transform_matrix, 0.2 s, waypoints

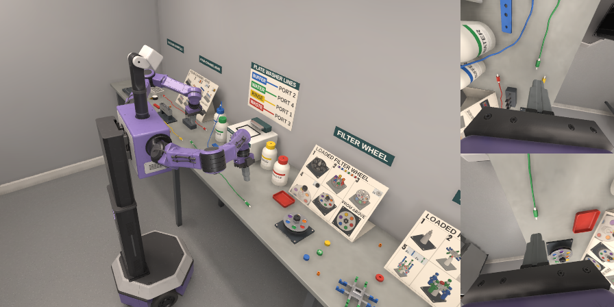R 441 -364 159, 3 -35 -94, 99 12 -1, 0. L 416 248 183, 2 22 -98, -100 -9 -4, 0. Base. Camera -255 -1339 1108, 43 71 -56, 87 -49 5
right matrix: -0.115 0.993 0.033 0.441 0.930 0.120 -0.348 -0.364 -0.349 -0.010 -0.937 0.159; gripper: 0.000
left matrix: 0.094 -0.995 0.021 0.416 -0.973 -0.087 0.216 0.248 -0.213 -0.040 -0.976 0.183; gripper: 0.000
base: 0.000 0.000 0.000

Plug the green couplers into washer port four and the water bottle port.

right matrix: -0.096 0.995 0.034 0.441 0.930 0.102 -0.352 -0.360 -0.354 -0.002 -0.935 0.143; gripper: 0.040
left matrix: 0.091 -0.996 0.009 0.418 -0.964 -0.086 0.250 0.246 -0.248 -0.032 -0.968 0.162; gripper: 0.040
